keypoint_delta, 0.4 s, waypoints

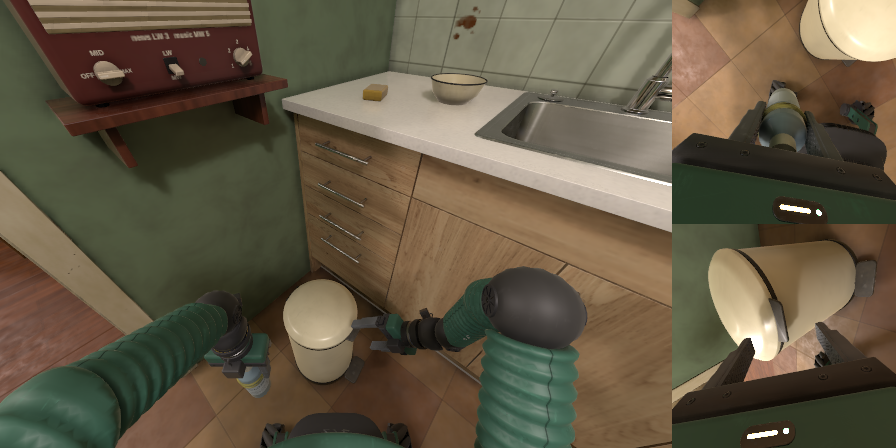R 89 734 329, -68 68 29, 60 73 -32, 88. L -191 624 197, 0 100 0, 100 0 0, 52. Base. Head 0 41. Camera 1119, 0 66 75, 100 0 0

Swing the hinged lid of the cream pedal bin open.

R495516506499479512483490511 L500499500496500500505500500 E501500
